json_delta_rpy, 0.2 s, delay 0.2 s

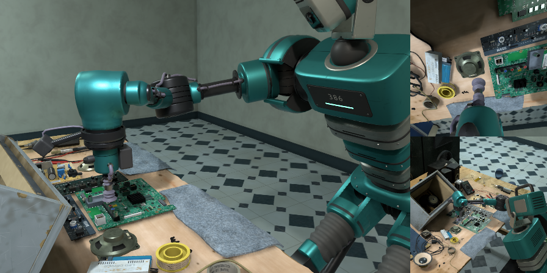R 585 -96 775, 0 0 -100, 0 -100 0, 40. Camera 730 459 1040, -50 -82 -27, -85 52 -1

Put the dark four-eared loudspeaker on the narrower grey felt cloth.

{"arm": {"position": {"x": 0.3, "y": 4.0, "z": 0.1}}}
